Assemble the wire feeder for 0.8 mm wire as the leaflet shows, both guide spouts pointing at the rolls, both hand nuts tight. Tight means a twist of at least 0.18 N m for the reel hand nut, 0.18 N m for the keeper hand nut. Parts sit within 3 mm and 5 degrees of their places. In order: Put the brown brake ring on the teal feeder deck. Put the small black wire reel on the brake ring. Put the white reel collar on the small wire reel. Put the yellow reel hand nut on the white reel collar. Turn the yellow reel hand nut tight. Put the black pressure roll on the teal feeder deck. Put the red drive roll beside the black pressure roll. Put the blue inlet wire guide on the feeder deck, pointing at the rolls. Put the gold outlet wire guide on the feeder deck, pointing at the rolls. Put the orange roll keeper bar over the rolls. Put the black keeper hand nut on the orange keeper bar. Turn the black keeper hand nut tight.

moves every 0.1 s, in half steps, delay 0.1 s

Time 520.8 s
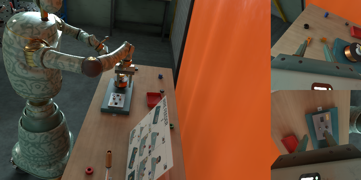C533 R499685544501598483400501497056e462629493 L481691646578561510513500401056e404670702

R513512443473430495500 L508504507
R513512443472432489500 L524512518500496500500
R513510446472432485500 L545520531499494502500
R516510450472434480500 L562528540499492502500
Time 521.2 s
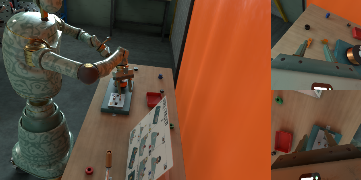C533 R502688531521593469416501446056e459634486 L485693648578561512515500401056e404670703

R518510450471436473500 L572534548500490500500
R518508455474436468500 L577536551500488500500
R517506457479438464500 L575536550499488502500
R517506459484442462500 L571534550499490502500
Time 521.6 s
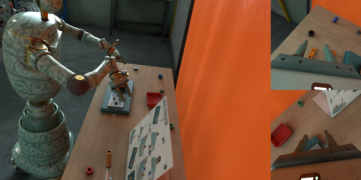C533 R506690521555578470452501412056e450643473 L502700659576562518523500403056e407670701

R514502469487450466500 L560528541500492500500
R509500480492462473500 L543520530500494500500
R504500488497476485500 L526514519500496500500
R503500495499490493500
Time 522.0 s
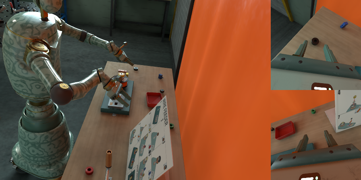C533 R509691515578561487484500401056e435646459 L514706667574563522528500404056e412671697

R501498498
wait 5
R500500500
hold
hold
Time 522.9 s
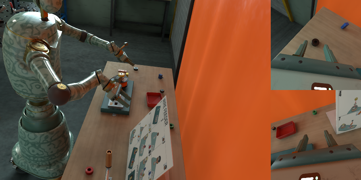C533 R509691514580559489486500401056e433646457 L514707667575563522528500404056e413671696

hold
L516510504
L530522507
L540534510
L542542511
